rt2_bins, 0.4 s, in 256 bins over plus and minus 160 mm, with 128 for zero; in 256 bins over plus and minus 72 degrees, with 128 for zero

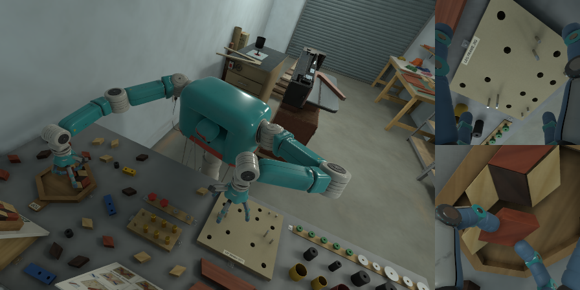R 622 -352 64, 0 0 -100, 95 -30 1, 27, tips 0 -20 112, 97 0 107, 0 20 112, -98 0 107. L 389 308 238, 0 0 -100, 0 -100 0, 126, tips 0 73 123, 73 0 123, 0 -73 123, -73 0 123. Base. Camera 833 408 893, -68 -33 -66, -57 80 19

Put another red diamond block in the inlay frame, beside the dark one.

0 127 128 121 128 128 128 232 128 128 128 128 128 128 128 128 128 128 128 128 128 128 128 128 128 128 0 128 128 128 128 128 128 128 128 128 128 128 128 128 128 128
